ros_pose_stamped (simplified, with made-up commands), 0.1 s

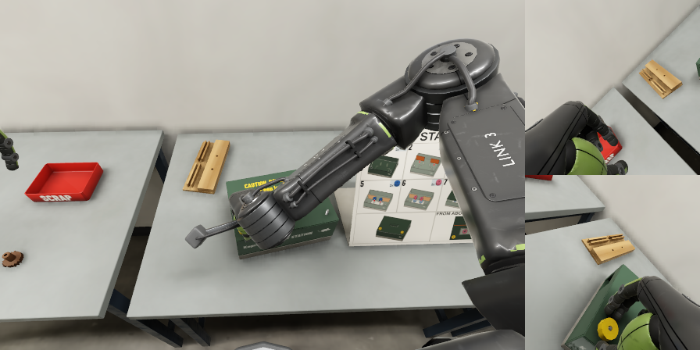R 387 -30 119, 1 0 -100, 99 12 1, 34, tips 15 22 124, 24 71 125, 6 71 125, -10 40 64, -21 39 58. L 433 331 333, 0 0 -100, -94 34 0, 11, tips 15 -29 124, 15 -65 126, 6 -44 74, -10 -40 66, -21 -39 59. Base. Camera 99 -13 627, 64 -13 -76, -20 -98 0
right_pose: {position: {x: 0.3870, y: -0.0299, z: 0.1192}, orientation: {x: 0.664, y: 0.747, z: 0.003, w: 0.005}}
right_gripper: {position: 0.0343}
right_thumb: {thumb_x: 0.0151, thumb_y: 0.0220, thumb_z: 0.1243}
right_index: {index_x: 0.0237, index_y: 0.0712, index_z: 0.1252}
right_middle: {middle_x: 0.0063, middle_y: 0.0713, middle_z: 0.1252}
right_ring: {ring_x: -0.0100, ring_y: 0.0397, ring_z: 0.0642}
right_little: {little_x: -0.0212, little_y: 0.0391, little_z: 0.0581}
left_pose: {position: {x: 0.4335, y: 0.3311, z: 0.3335}, orientation: {x: -0.575, y: 0.818, z: 0.001, w: 0.003}}
left_gripper: {position: 0.0108}
left_thumb: {thumb_x: 0.0154, thumb_y: -0.0286, thumb_z: 0.1242}
left_index: {index_x: 0.0153, index_y: -0.0652, index_z: 0.1257}
left_middle: {middle_x: 0.0063, middle_y: -0.0436, middle_z: 0.0742}
left_ring: {ring_x: -0.0101, ring_y: -0.0401, ring_z: 0.0660}
left_little: {little_x: -0.0214, little_y: -0.0388, little_z: 0.0593}
base: {forward: 0.0000, left: 0.0000, turn_left: 0.000}

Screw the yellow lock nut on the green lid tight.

right_pose: {position: {x: 0.3870, y: -0.0290, z: 0.1192}, orientation: {x: 0.468, y: 0.884, z: 0.004, w: 0.004}}
right_gripper: {position: 0.0344}
right_thumb: {thumb_x: 0.0149, thumb_y: 0.0224, thumb_z: 0.1243}
right_index: {index_x: 0.0238, index_y: 0.0718, index_z: 0.1251}
right_middle: {middle_x: 0.0063, middle_y: 0.0715, middle_z: 0.1253}
right_ring: {ring_x: -0.0100, ring_y: 0.0397, ring_z: 0.0662}
right_little: {little_x: -0.0206, little_y: 0.0388, little_z: 0.0590}
left_pose: {position: {x: 0.4335, y: 0.3312, z: 0.3336}, orientation: {x: -0.575, y: 0.818, z: 0.001, w: 0.003}}
left_gripper: {position: 0.0104}
left_thumb: {thumb_x: 0.0154, thumb_y: -0.0284, thumb_z: 0.1242}
left_index: {index_x: 0.0151, index_y: -0.0653, index_z: 0.1257}
left_middle: {middle_x: 0.0063, middle_y: -0.0435, middle_z: 0.0741}
left_ring: {ring_x: -0.0102, ring_y: -0.0400, ring_z: 0.0658}
left_little: {little_x: -0.0207, little_y: -0.0389, little_z: 0.0585}
base: {forward: 0.0001, left: 0.0000, turn_left: 0.000}
